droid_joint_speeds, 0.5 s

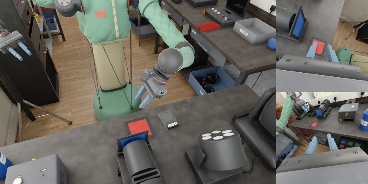R joints 43 120 -52 138 -6 12 -71, 535 -465 285, 76 53 -38, 54 -83 -10, 34. L joints 67 16 -42 78 79 -98 -32, 914 -22 212, -1 -53 -85, -99 -10 8, 34. Torso joints 675. Camera 1395 -175 788, -67 20 -72, 30 95 -2

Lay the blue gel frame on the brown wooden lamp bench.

[0.00, 0.00, 0.00, 0.00, 0.00, 0.00, 0.00, 0.69, 0.05, -0.04, -0.06, -0.08, -0.04, 0.01, -0.24, 0.69, 0.000]
